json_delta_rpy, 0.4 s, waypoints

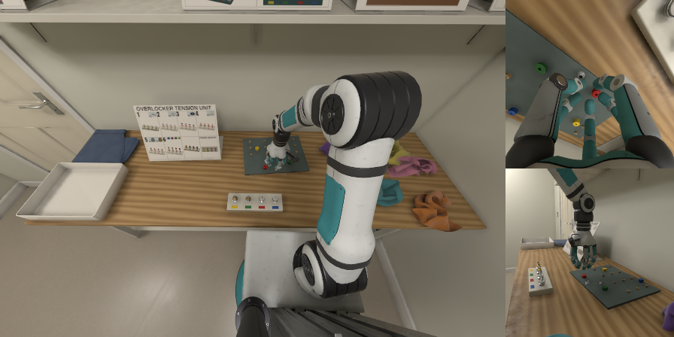R 524 97 96, 0 1 -100, 14 99 0, 28, tips 0 -22 146, 21 -7 147, 13 19 147, -13 18 146, -22 -7 147. Camera 14 190 782, 56 3 -82, 5 -100 0

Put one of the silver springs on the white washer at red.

{"arm": {"position": {"x": 17.3, "y": -12.4, "z": -8.1}, "rotation": {"roll": 0.0, "pitch": -0.2, "yaw": -0.5}, "grip": 0.17, "thumb": {"thumb_x": 0.0, "thumb_y": 0.7, "thumb_z": 0.0}, "index": {"index_x": -0.4, "index_y": 0.0, "index_z": 0.1}, "middle": {"middle_x": -0.1, "middle_y": 0.0, "middle_z": 0.0}, "ring": {"ring_x": -0.5, "ring_y": -0.3, "ring_z": 0.1}, "little": {"little_x": 0.1, "little_y": 0.0, "little_z": 0.0}}}
